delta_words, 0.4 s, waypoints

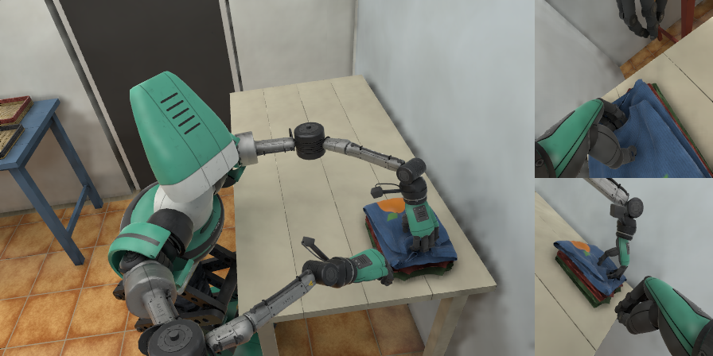R 186 851 589, 34 93 16, 84 -37 39, 0, tips 13 42 123, 23 49 125, 4 50 125, -12 50 122, -27 53 109. L 319 893 732, 2 96 28, -23 -27 94, 41, tips 15 -18 124, 21 -74 125, 4 -75 125, -13 -75 122, -28 -76 109. Base. Camera 1751, -7 65 76, 99 11 0

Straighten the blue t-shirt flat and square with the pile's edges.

R right 0 ccw 1 open 1t499503499i501502501m500500500r500500500l500500500 L right 1 down 2 near 7 tipaway 0 close 12t500494500i500507500m500508500r500508500l500508500 B500500500
